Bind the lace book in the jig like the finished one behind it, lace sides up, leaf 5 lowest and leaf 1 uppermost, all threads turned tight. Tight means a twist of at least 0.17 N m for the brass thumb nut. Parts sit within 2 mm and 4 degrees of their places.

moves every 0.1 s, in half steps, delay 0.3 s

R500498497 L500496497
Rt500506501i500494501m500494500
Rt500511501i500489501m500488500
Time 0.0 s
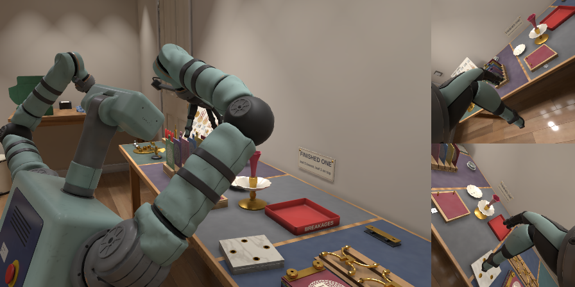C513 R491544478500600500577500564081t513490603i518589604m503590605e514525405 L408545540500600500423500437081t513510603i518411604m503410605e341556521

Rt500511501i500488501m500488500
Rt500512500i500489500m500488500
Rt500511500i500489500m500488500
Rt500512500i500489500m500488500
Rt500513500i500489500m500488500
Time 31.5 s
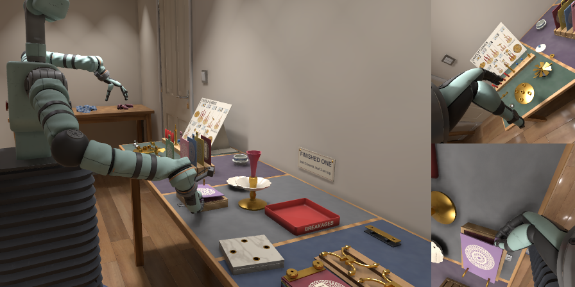C513 R488608515521528594501596471002t512532604i517546605m505545605e411550458 L373545700500600500412500453081t513510603i518411604m503410605e278495682

R505478486t501498500i500502500m499502500
R501484493
hold
hold
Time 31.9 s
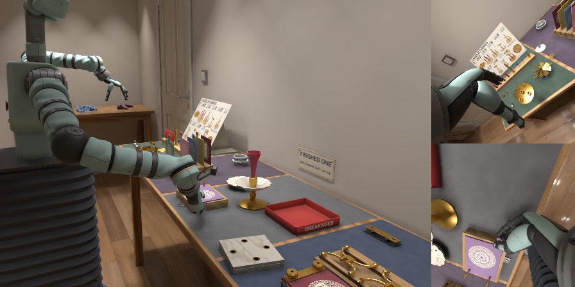C513 R490606510521528594501596471010t512528604i517551605m504551605e412548457 L373545700500600500412500453081t513510603i518411604m503410605e278495682

hold
R498486511497494495500
R498474530495488488500
R495462557491478476500
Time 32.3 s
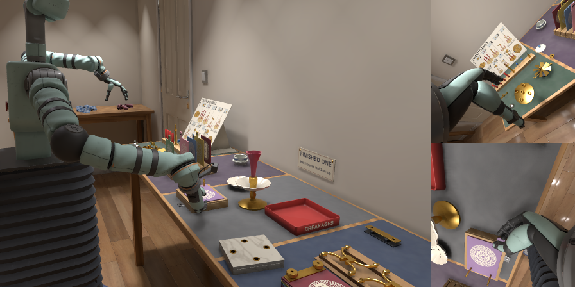C513 R490604509521528594501596471012t513527604i518552605m504552605e412547457 L373545700500600500412500453081t513510603i518411604m503410605e278495682

R494456580488468465500
R492456591484464460500
R492460597486462458500e518512519
R492464597486460458500e523520525
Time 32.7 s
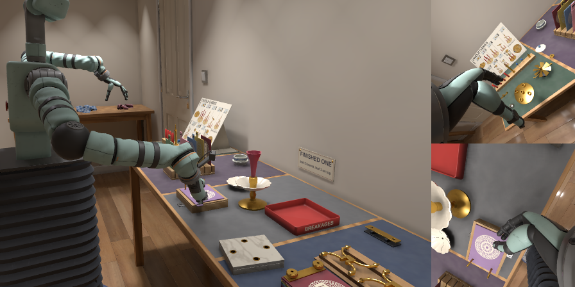C513 R489598519513531594518593467012t513527604i518552605m504552605e413545456 L373545700500600500412500453081t513510603i518411604m503410605e278495682

R491464596484462460500e529518531
R490464597484462460500e531518535
R492462597486462458500e533520542
R492464597486462458500
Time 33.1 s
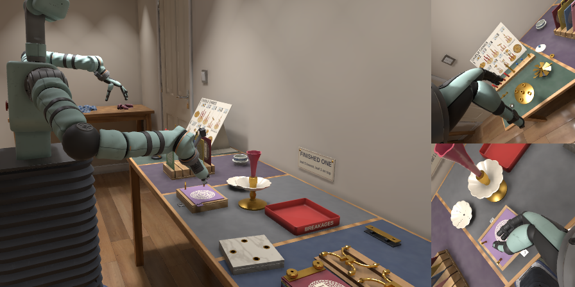C513 R487591540496541591555577468012t513527604i518552605m504552605e417547460 L373545700500600500412500453081t513510603i518411604m503410605e278495682

R490466597486462458500
R490468597486462458500
R490468597484462460500
R490470597484462460500
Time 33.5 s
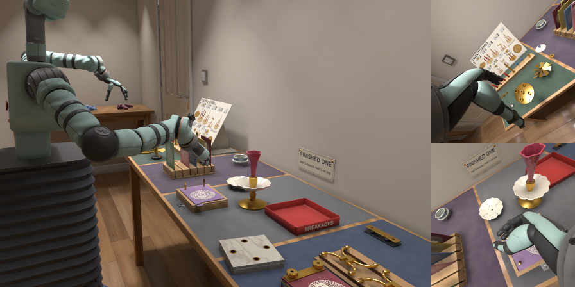C513 R485584562486554583584551481012t513527604i518552605m504552605e424551470 L373545700500600500412500453081t513510603i518411604m503410605e278495682

R490474597486462458500
R488476599486460458500
R490476597484462460500
R490478597488468465500
